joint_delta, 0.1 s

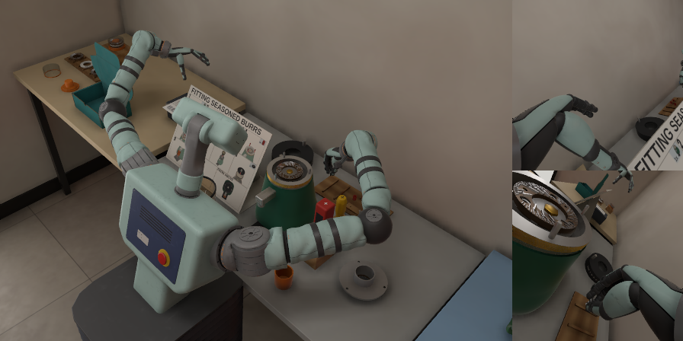R joints 105 66 -69 90 137 -75 -7, 597 -120 167, 0 0 -100, 28 96 0, 1, tips 12 33 104, 21 47 105, 5 46 105. L joints 42 91 15 66 159 -99 15, 538 484 313, 14 -60 -79, -89 27 -36, 81, tips 13 10 103, 18 -89 104, 3 -89 105. Torso joints 105. Base. Camera -411 -784 1193, 53 53 -66, 71 -70 1

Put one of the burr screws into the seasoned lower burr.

R559502489540516491570499t501505498i499498499m500499500 L498498501501498501499500 T501 B500500500
